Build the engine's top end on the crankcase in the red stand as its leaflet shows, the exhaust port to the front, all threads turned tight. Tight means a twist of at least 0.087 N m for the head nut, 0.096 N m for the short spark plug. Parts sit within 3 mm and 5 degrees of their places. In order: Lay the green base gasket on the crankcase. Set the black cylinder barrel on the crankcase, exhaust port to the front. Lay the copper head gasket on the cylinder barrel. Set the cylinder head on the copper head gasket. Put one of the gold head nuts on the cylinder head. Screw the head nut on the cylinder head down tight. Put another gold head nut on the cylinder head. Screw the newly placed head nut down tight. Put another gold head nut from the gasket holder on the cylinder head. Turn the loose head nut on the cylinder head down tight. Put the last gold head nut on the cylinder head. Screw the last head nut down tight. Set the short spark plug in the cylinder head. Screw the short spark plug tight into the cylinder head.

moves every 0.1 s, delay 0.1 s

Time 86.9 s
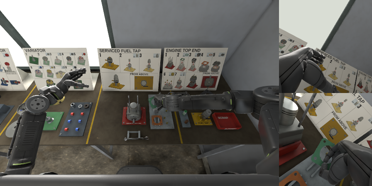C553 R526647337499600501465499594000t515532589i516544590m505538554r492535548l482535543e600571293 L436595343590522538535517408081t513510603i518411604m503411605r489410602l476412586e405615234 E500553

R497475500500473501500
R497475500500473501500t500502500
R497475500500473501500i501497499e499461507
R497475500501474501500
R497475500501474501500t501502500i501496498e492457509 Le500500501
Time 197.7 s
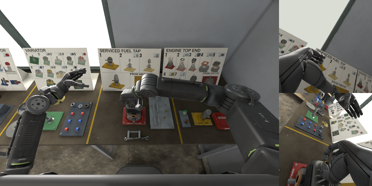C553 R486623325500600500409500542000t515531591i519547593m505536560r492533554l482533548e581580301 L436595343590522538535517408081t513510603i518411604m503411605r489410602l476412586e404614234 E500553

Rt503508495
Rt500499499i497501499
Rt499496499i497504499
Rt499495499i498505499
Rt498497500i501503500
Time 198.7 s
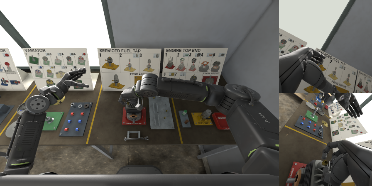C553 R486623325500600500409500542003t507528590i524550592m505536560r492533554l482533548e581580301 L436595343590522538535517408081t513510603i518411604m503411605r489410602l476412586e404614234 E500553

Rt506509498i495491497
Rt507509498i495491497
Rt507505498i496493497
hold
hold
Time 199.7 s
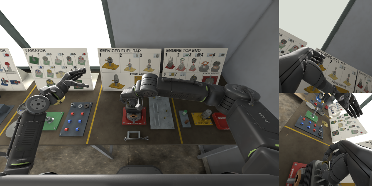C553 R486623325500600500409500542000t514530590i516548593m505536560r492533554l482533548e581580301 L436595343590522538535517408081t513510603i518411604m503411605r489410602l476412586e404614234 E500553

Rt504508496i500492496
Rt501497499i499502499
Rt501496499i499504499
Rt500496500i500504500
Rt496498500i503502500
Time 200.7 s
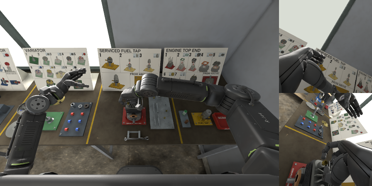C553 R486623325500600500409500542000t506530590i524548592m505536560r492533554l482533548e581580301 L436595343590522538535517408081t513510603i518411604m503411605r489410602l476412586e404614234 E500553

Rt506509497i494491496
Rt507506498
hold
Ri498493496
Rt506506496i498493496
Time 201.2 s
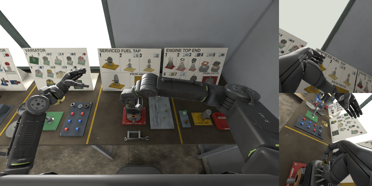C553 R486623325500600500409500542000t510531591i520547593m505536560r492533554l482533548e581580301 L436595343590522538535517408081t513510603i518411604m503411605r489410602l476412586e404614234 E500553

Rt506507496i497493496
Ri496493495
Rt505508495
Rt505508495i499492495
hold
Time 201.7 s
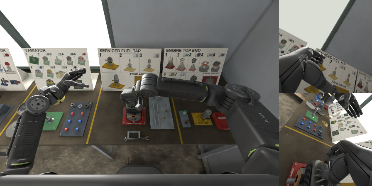C553 R486623325500600500409500542000t514530590i516548593m505536560r492533554l482533548e581580301 L436595343590522538535517408081t513510603i518411604m503411605r489410602l476412586e404614234 E500553

Rt501499500i499500500
Rt501496500i499504500
hold
R501500499t498497499i502503499
Rt494499500i506500500
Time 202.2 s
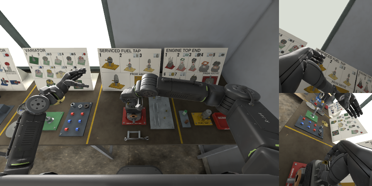C553 R486623325500600500409500542005t515527590i515552592m505536560r492533554l482533548e581580301 L436595343590522538535517408081t513510603i518411604m503411605r489410602l476412586e404614234 E500553

Rt490501500i508498500
Rt491503500i507496500
Rt497505499i503495499
Rt503507499i498493498
Rt507509498i495491497
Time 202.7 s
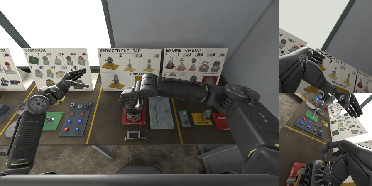C553 R486623325500600500409500542000t507531589i523547592m505536560r492533554l482533548e581580301 L436595343590522538535517408081t513510603i518411604m503411605r489410602l476412586e404614234 E500553

Rt507507498
Ri496494497
Rt507506497
hold
Rt507507496i497493495
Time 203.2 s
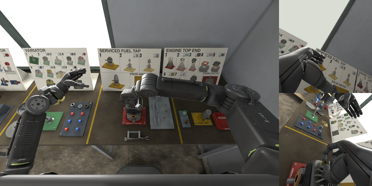C553 R486623325500600500409500542000t510531591i521547593m505536560r492533554l482533548e581580301 L436595343590522538535517408081t513510603i518411604m503411605r489410602l476412586e404614234 E500553

hold
Ri497493495
Rt505508495
hold
Rt502499500i497500500
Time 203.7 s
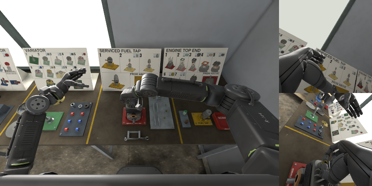C553 R486623325500600500409500542000t514530590i518548593m505536560r492533554l482533548e581580301 L436595343590522538535517408081t513510603i518411604m503411605r489410602l476412586e404614234 E500553

Rt502496500i497503500
Ri498505500
Rt499497499i500503499
Rt495499499i504501499
Rt491500500i507498500
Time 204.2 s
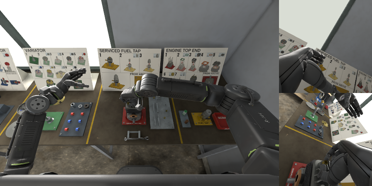C553 R486623325500600500409500542006t514526590i516552592m505536560r492533554l482533548e581580301 L436595343590522538535517408081t513510603i518411604m503411605r489410602l476412586e404614234 E500553

Rt491503500i508497500
Rt495504500i505496500
Rt501506499i500494499
Rt505508498i495491497
Rt507509497i495491496
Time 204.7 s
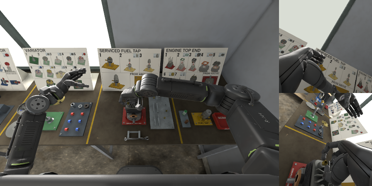C553 R486623325500600500409500542000t507531589i523547592m505536560r492533554l482533548e581580301 L436595343590522538535517408081t513510603i518411604m503411605r489410602l476412586e404614234 E500553

Rt506506498i496493497
Rt506506498
Rt506506497i496494496
Rt506506496
Rt507507496i497493495
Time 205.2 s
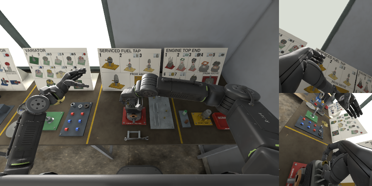C553 R486623325500600500409500542000t510531590i520547593m505536560r492533554l482533548e581580301 L436595343590522538535517408081t513510603i518411604m503411605r489410602l476412586e404614234 E500553

hold
Rt505508496i498492495
hold
hold
Rt501498500i498502500
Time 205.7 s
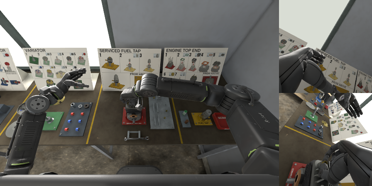C553 R486623325500600500409500542000t515530590i517548593m505536560r492533554l482533548e581580301 L436595343590522538535517408081t513510603i518411604m503411605r489410602l476412586e404614234 E500553

Rt501496499i498504499
Rt500496499i498505499
Rt497498500i502503500
Rt492500500i506500500
Rt490502500i509497500
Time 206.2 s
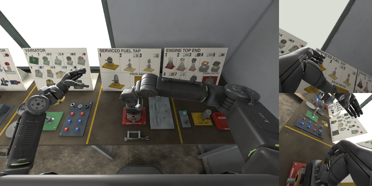C553 R486623325500600500409500542006t514526590i516553592m505536560r492533554l482533548e581580301 L436595343590522538535517408081t513510603i518411604m503411605r489410602l476412586e404614234 E500553

Rt492503500i506496500
Rt498505500i502494499
Rt504508499i497492498
Rt507509497i495491496
Rt507506498
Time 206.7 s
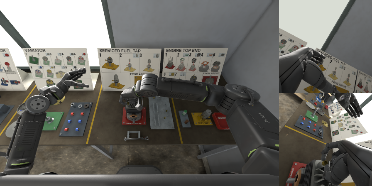C553 R486623325500600500409500542000t507532590i522546591m505536560r492533554l482533548e581580301 L436595343590522538535517408081t513510603i518411604m503411605r489410602l476412586e404614234 E500553

hold
Rt507506497
Rt507506497i496493496
Rt507506496i495493496
Rt507507496
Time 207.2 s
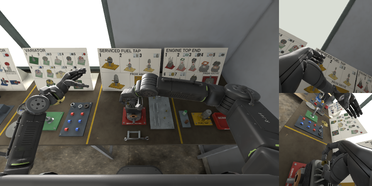C553 R486623325500600500409500542000t511531591i520547593m505536560r492533554l482533548e581580301 L436595343590522538535517408081t513510603i518411604m503411605r489410602l476412586e404614234 E500553

Ri497493495
Rt505508496
Ri500492496
Rt502499500i499500500
Rt501497500i499503500
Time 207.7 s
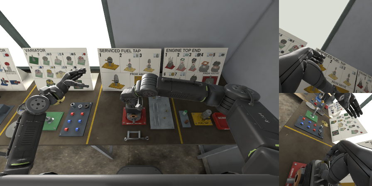C553 R486623325500600500409500542000t516530590i515548593m505536560r492533554l482533548e581580301 L436595343590522538535517408081t513510603i518411604m503411605r489410602l476412586e404614234 E500553

Rt501496499i500505499
Rt498497499i501503499
Rt494499500i505501500
Rt491501500i508498500
Rt491503500i508496500
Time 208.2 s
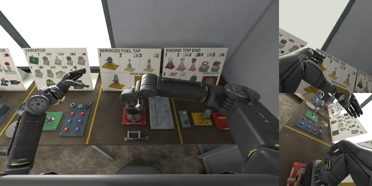C553 R486623325500600500409500542006t512526590i518552592m505536560r492533554l482533548e581580301 L436595343590522538535517408081t513510603i518411604m503411605r489410602l476412586e404614234 E500553

Rt495504500i503495500
Rt501507499i498493498
Rt506509498i495491497
Rt507509497i495492496
Rt507505498i496494497
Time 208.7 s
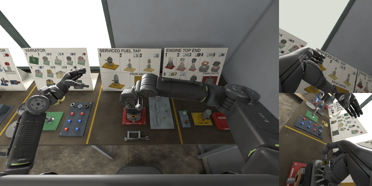C553 R486623325500600500409500542000t507532590i522546592m505536560r492533554l482533548e581580301 L436595343590522538535517408081t513510603i518411604m503411605r489410602l476412586e404614234 E500553

hold
Rt507506497
Rt506507496
Rt506507496i497493496
Ri497493495
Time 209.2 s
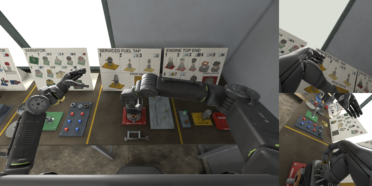C553 R486623325500600500409500542000t512531591i519547593m505536560r492533554l482533548e581580301 L436595343590522538535517408081t513510603i518411604m503411605r489410602l476412586e404614234 E500553

Rt506508495
Ri500492495
Ri501492496
Rt501497500i499502500
Rt501496500i498504500
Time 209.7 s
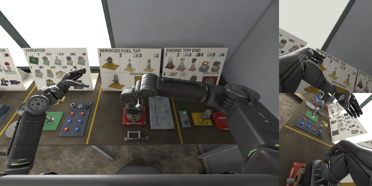C553 R486623325500600500409500542000t515530590i516548593m505536560r492533554l482533548e581580301 L436595343590522538535517408081t513510603i518411604m503411605r489410602l476412586e404614233 E500553

Rt500496500i499504500
Rt496498500i503502500
Rt492500500i507499500
Rt490502500i509497500
Rt494504499i506496499
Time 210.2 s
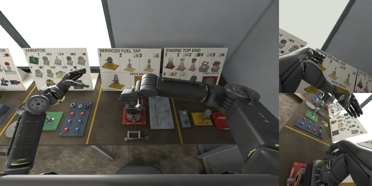C553 R486623325500600500409500542004t508527590i522551593m505536560r492533554l482533548e581580301 L436595343590522538535517408081t513510603i518411604m503411605r489410602l476412586e404614234 E500553

Rt499506499i501494498
Rt505508498i496492497
Rt506509497i494491496
R501500499t507506498i496494497
hold
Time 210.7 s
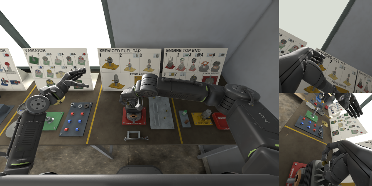C553 R486623325500600500409500542000t508532590i521547592m505536560r492533554l482533548e581580301 L436595343590522538535517408081t513510603i518411604m503411605r489410602l476412586e404614234 E500553

Rt507506497
Ri496493496
Rt506507496
Rt506507496
Rt506508496
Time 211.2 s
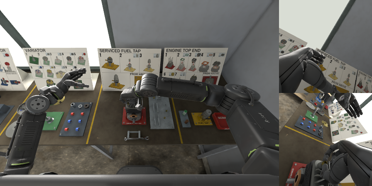C553 R486623325500600500409500542000t512531591i518548593m505536560r492533554l482533548e581580301 L436595343590522538535517408081t513510603i518411604m503411605r489410602l476412586e404614234 E500553

hold
Ri500492496
Rt501499499i498501499
Rt501496499i498504499
Ri499504499
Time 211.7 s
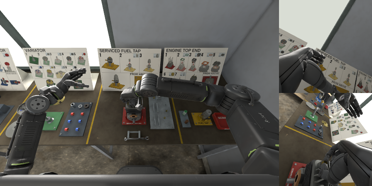C553 R486623325500600500409500542002t515529590i515550592m505536560r492533554l482533548e581580301 L436595343590522538535517408081t513510603i518411604m503411605r489410602l476412586e404614234 E500553

Rt498497500i502503500
Rt494499500i506500500
Rt491501500i508498500
Rt492503500i507496500
Rt496505500i502495500
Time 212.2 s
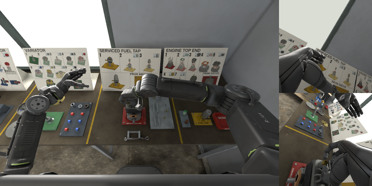C553 R486623325500600500409500542004t507527590i523550592m505536560r492533554l482533548e581580301 L436595343590522538535517408081t513510603i518411604m503411605r489410602l476412586e404614234 E500553

Rt502507499i497493498
Rt506509498i494491497
Rt508507498
hold
Ri498493496
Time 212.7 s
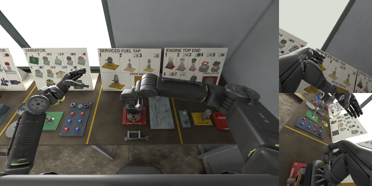C553 R486623325500600500409500542000t509531591i520547593m505536560r492533554l482533548e581580301 L436595343590522538535517408081t513510603i518411604m503411605r489410602l476412586e404614234 E500553

hold
Rt505507496
Rt505507495i497492495
Rt506507495
hold
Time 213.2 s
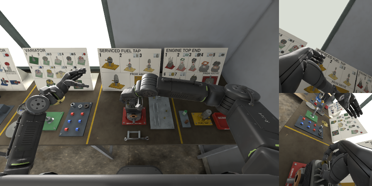C553 R486623325500600500409500542000t513531590i518548593m505536560r492533554l482533548e581580301 L436595343590522538535517408081t513510603i518411604m503411605r489410602l476412586e404614234 E500553

Rt504508496
Rt501500500i499500500
Rt501497500i499503500
Rt501496499i499505499
Rt499497499i501503499
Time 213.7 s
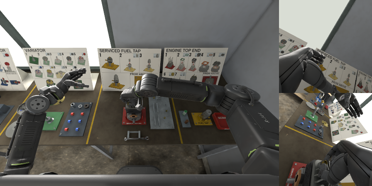C553 R486623325500600500409500542003t516528590i515550593m505536560r492533554l482533548e581580301 L436595343590522538535517408081t513510603i518411604m503411605r489410602l476412586e404614234 E500553

Rt495498500i504501500
Rt492500500i508498500
Rt491503500i508496500
Rt494504500
Rt500506499i500494498
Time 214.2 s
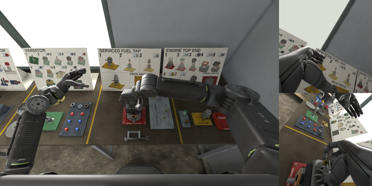C553 R486623325500600500409500542002t506529590i524549592m505536560r492533554l482533548e581580301 L436595343590522538535517408081t513510603i518411604m503411605r489410602l476412586e404614234 E500553

Rt505509498i495491497
Rt507509497i494491496
Rt507505498i496494497
Rt507506498
hold
